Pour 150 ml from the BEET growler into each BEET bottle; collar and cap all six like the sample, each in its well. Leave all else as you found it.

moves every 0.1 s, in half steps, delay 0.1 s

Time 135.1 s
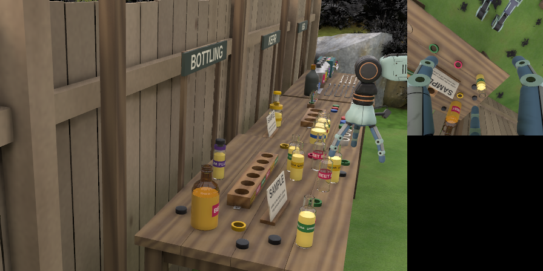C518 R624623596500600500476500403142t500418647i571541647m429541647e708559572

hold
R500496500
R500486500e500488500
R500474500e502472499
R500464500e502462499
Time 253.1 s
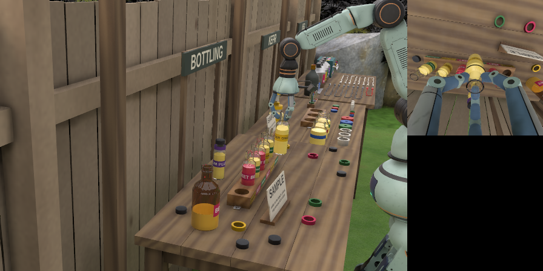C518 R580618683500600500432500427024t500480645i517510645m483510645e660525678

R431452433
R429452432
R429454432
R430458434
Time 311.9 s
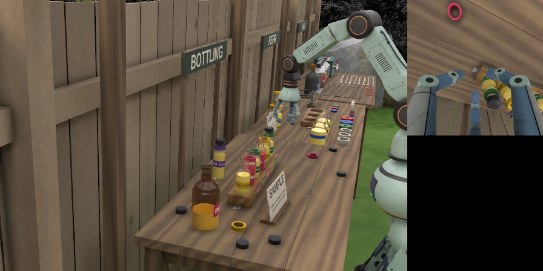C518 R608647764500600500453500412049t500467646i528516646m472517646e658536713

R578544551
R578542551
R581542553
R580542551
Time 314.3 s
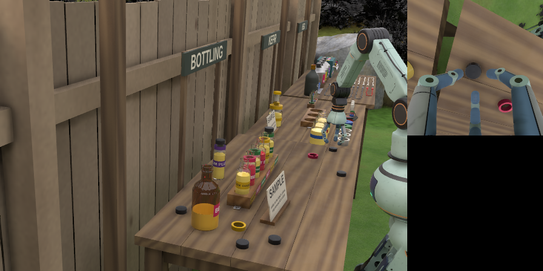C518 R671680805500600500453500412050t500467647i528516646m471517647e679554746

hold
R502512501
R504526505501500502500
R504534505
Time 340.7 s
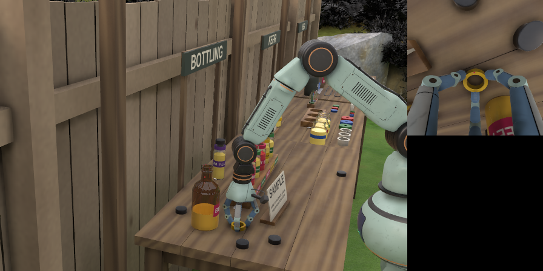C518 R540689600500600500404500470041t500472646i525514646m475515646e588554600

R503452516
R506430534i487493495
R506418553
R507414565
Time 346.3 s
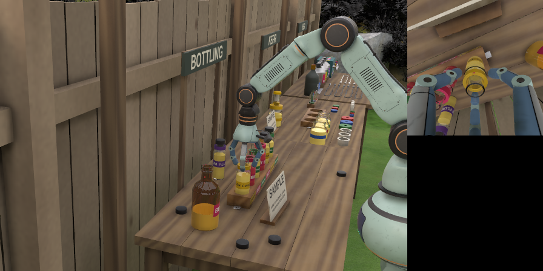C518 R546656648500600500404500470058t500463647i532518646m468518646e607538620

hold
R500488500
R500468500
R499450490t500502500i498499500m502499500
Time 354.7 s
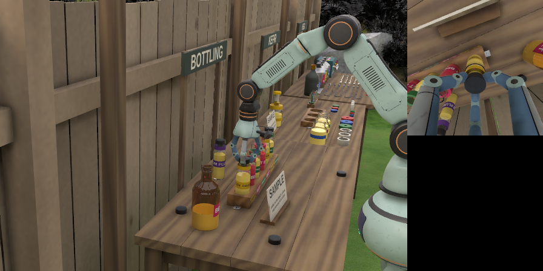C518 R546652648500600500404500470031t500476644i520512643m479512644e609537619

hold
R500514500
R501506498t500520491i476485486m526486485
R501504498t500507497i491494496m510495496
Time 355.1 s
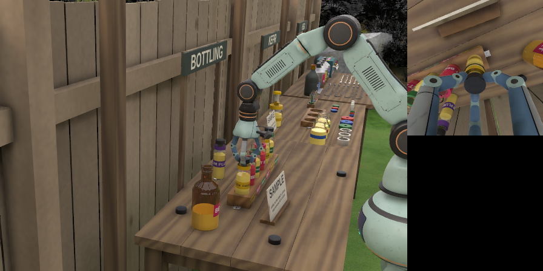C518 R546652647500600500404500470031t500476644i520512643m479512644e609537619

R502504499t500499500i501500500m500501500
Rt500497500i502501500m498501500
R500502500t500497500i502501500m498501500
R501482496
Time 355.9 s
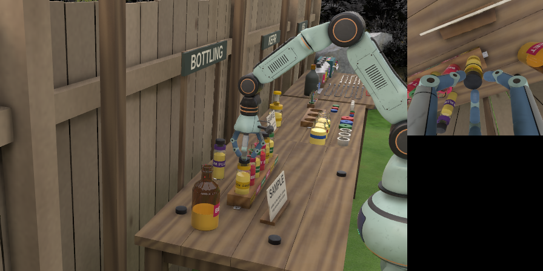C518 R548645640500600500405500470039t500472645i523514644m476514645e614532614

R530498399t500496501i505502502m497502501
R530508394t500496501i505502502m497502501
R532518398t500497501m497502501
R531524396t500498501i502501501
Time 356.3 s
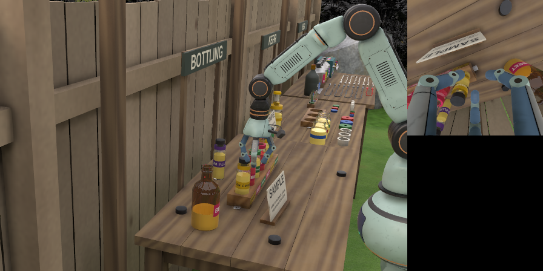C518 R554645620500600501404500470047t500468646i527516646m473515646e620527605

R530530399
R529542403
R525554411
R523570418
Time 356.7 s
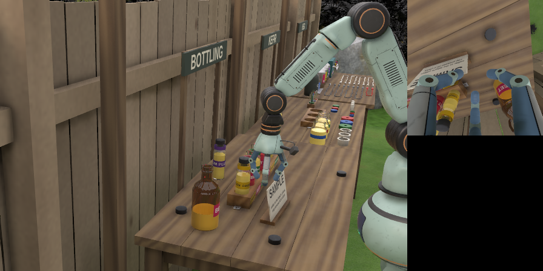C518 R561655596500600501404500470050t500467646i528517646m471516646e619527598

R521580427
R517586440
R516588451
R510568465
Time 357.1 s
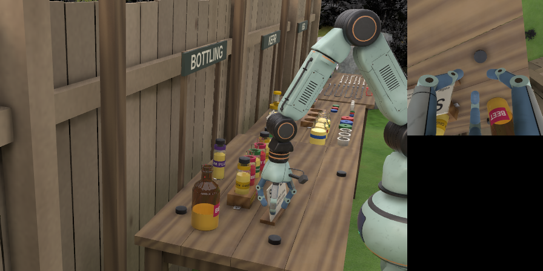C518 R565671584500600501405500470050t500467646i528517646m471517646e607535591

R506544477
R503522491
R501508498
hold
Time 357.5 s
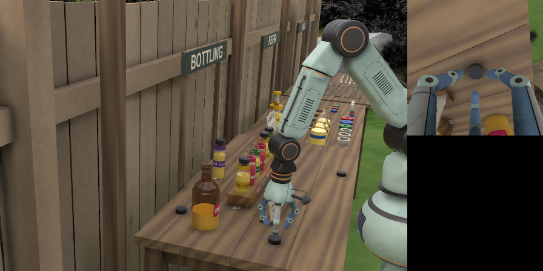C518 R566680580500600500404500470050t500467646i528517646m471517646e602539589

hold
R498512501
R498526501
R498532501
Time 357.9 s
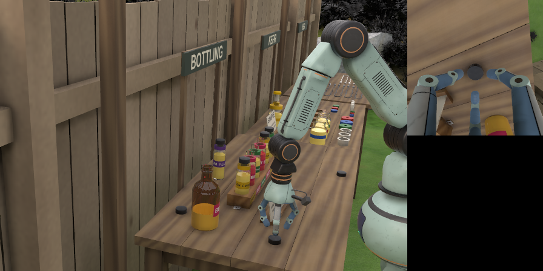C518 R566681580500600500405500470050t500467646i528517646m471517646e600541589

R500532500
R500530500
R500524500
R500514500
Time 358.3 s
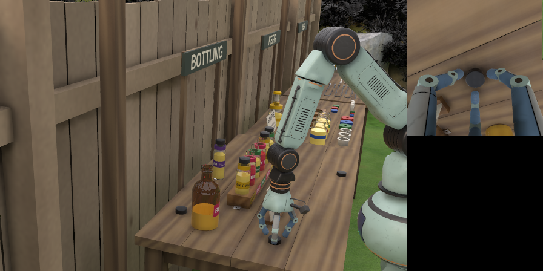C518 R566688579500600500405500470050t500467646i528517646m471517646e596545588

hold
hold
Rt500505500i495497500m504498500
Rt500503499i497498499m503498499
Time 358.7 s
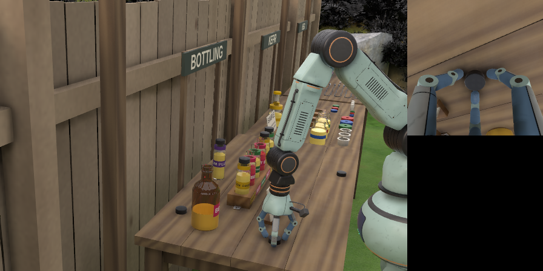C518 R566689579500600500405500470050t500467646i528517646m471516646e595546588

Rt500513496i484491494m516491494
Rt500504500i496498500m503498500
Rt500499502i502501502m498501502
Rt500508497i489493495m511494496
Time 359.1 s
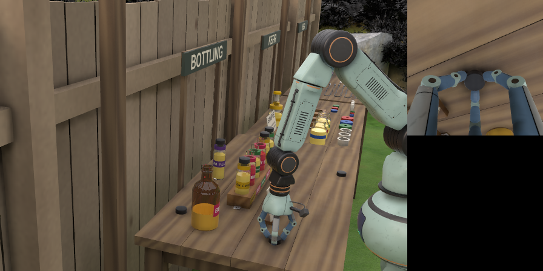C518 R566689579500600500405500470037t500473646i522513646m477513645e595545588

Rt500521490i474484484m526485485
Rt500531483i464479474m536479474
Rt500529485i466480476m534480476
hold
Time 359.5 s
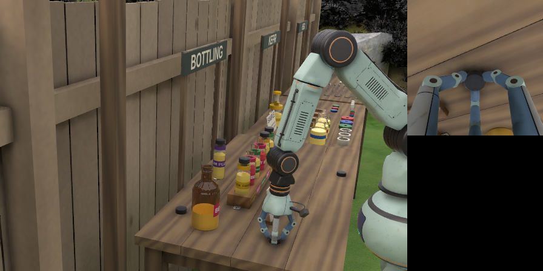C518 R566689579500600500405500470032t500475645i520512644m479512644e595546588

Ri467481477
hold
hold
R499480504
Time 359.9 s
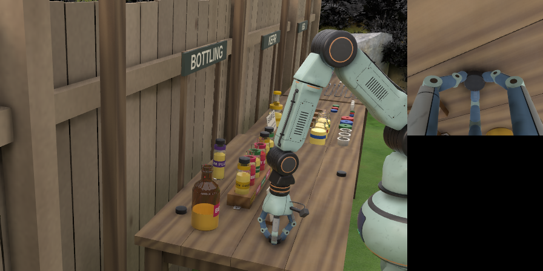C518 R566689579500600500405500470032t500475645i520512644m479512645e595546588

R499454511
R497432526500498500500
R495418539500494500500
R491408547500494500500
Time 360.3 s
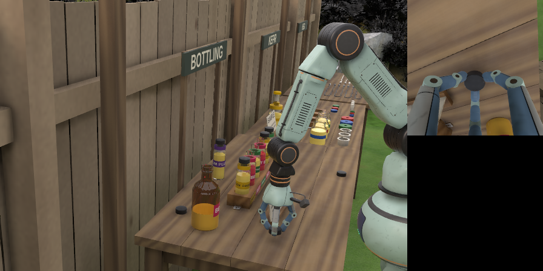C518 R565676585500600500405500468032t500475645i520512644m479512645e605536592

R491408551499494498500
R492416557499494498500
R489420566500494500500
R489430579502494499500
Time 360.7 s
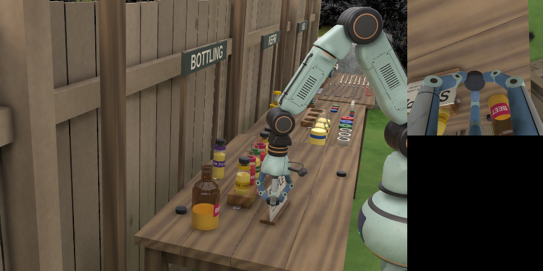C518 R564659595500600499406500465032t500475645i520512644m479512645e619527599

R487442588502492499500
R487456594502492499500
R486466598502492499500
R485472601502492499500
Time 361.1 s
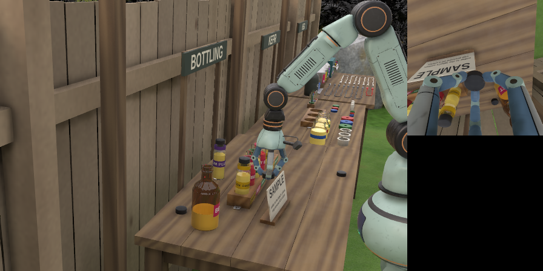C518 R560646617500600499409500459032t500475645i520512644m479512645e624525605

R484476603500492500500
R485478601500492500500
R485480603502492499500
R485486603502492499500
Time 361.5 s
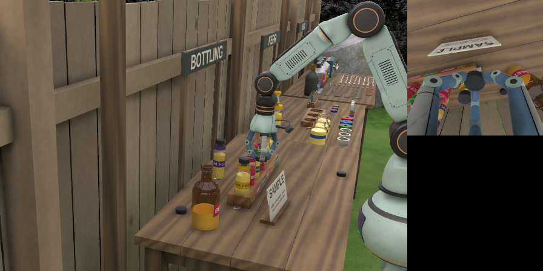C518 R557641640500600499412500453032t500475645i520512644m479512645e622527613

R485494603502492499500i468480478
R485502601502492501500
R485506595502492501500
R489508572
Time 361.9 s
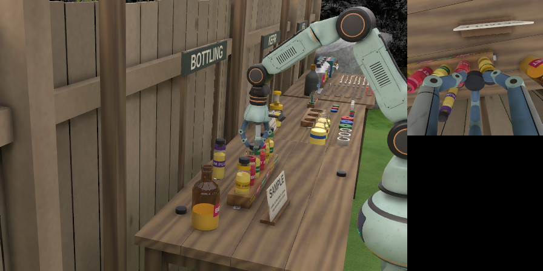C518 R554640661500600499415500448032t500475645i520512645m480512644e617533623

R494508548502498499500
R496504522
R500502506i467480477m532479477
hold
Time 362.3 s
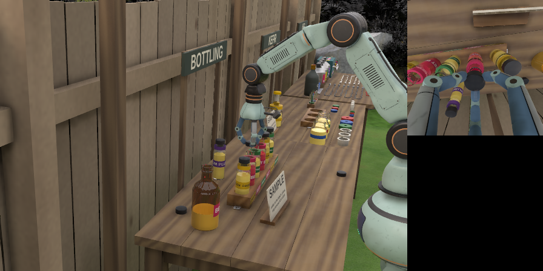C518 R553641668501600500415500447032t500475645i520512645m480512644e615535626

hold
R499512496501500502500
R498522494
R499524496501500502500
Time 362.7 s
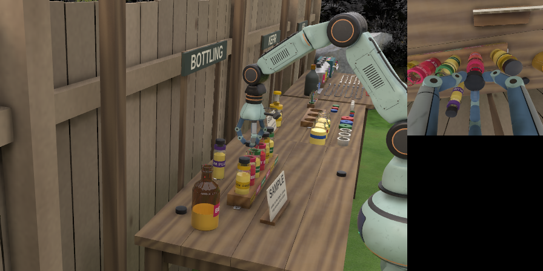C518 R553644668500600500415500447032t500475645i520512645m479512645e614536626

R501522498
R500520500
R500520500
R500522500
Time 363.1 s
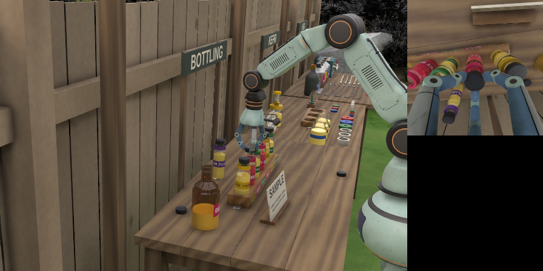C518 R553649667499600500415499447032t500475645i520512645m479512645e613537627

R500524500
R500522500
R500526500
R500526500i467481476m534481477
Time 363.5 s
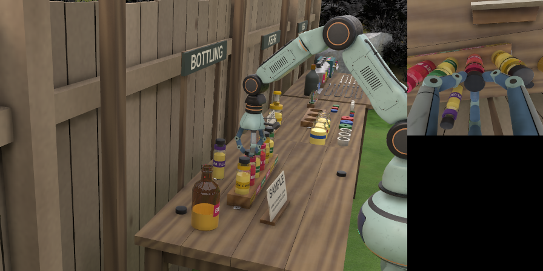C518 R553651667499600501415499447031t500475645i520511644m479511644e612538628

hold
hold
R499512498
R499504498t500522490i474485485m527486485
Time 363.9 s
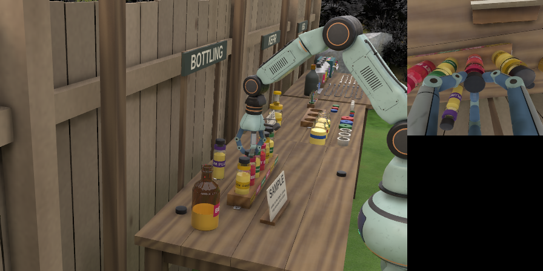C518 R553651667499600501415499447031t500475645i519512644m478511644e612538628

R499504498t500508497i491494496m510495496
R499502498t500499500i501500500m499500500
Rt500497500i502501500m498501500
R500500500t500496500i503502500m497502500
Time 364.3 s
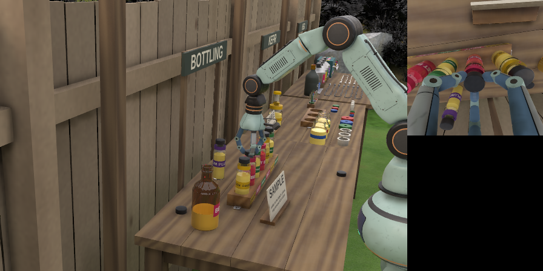C518 R553651667499600500415499447035t500473645i521512645m477512645e612538628

R498482499500498500500
R493460496500494500500
R481452485500484500500i502501500
R465458475500472500500t500499500i503501500m499501500
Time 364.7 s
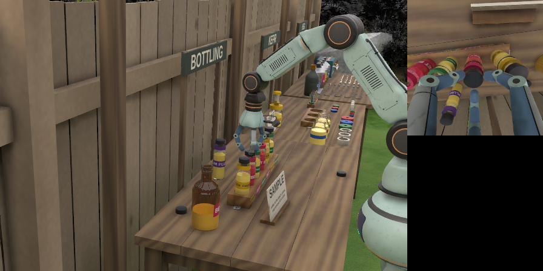C518 R552645666499600500417499444041t500470645i523514645m474513645e613536625

R455466468500466500500t500498501i504502501m498502501
R450474465500464500500t500497501i504502502m497503501
R450494465500464500500
R447514464500464500500i502501501m498502501
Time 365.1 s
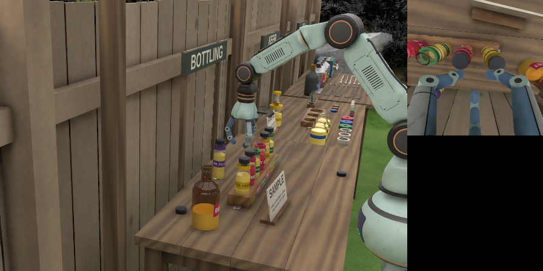C518 R541639658499600500437500422048t500467646i528516646m472516646e610537622

R444534461500464500500
R442548459500464500500
R442554459500464500500i501500500
R444556461501464502500
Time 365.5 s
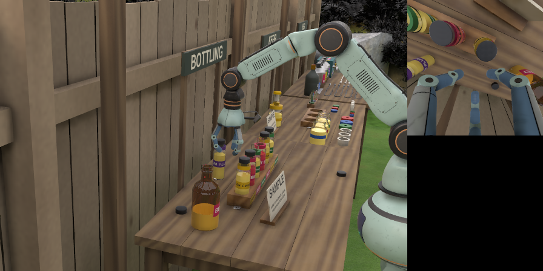C518 R530647651500600500458500409050t500467646i528517646m471517647e599546621

R443558459499462502500
R443558459498462501500
R442556459500464500500
R439556458501464502500
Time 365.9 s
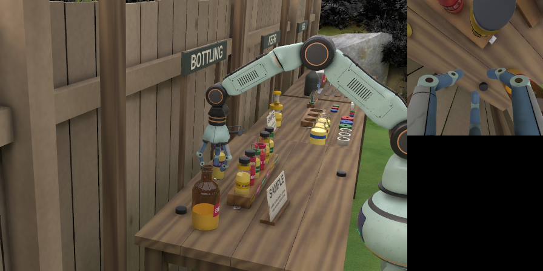C518 R517659642500600500485500401050t500467646i529517646m471517647e589558619

R438558454501464502500
R436558455501464502500
R434556455501464502500
R436552455501466502500
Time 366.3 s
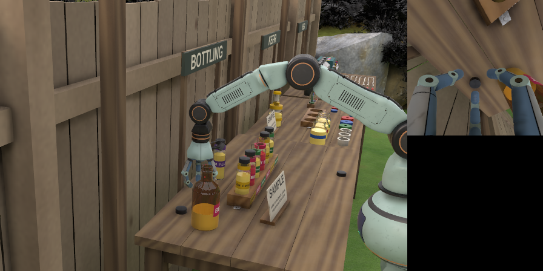C518 R501673631500600500517500401050t500467646i529517646m471517647e578575614

R450538465500476500500
R465526475500484500500
R484514488499492502500
R494504495
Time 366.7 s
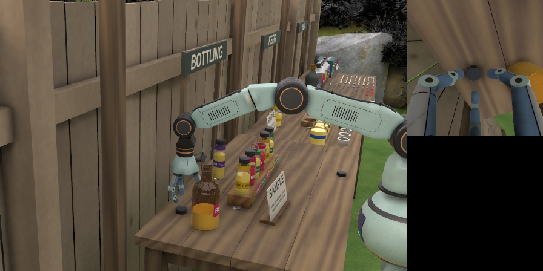C518 R493679625501600500529500404050t500467646i529517646m471517647e574587611

hold
R500500500
R501502502
R499512502
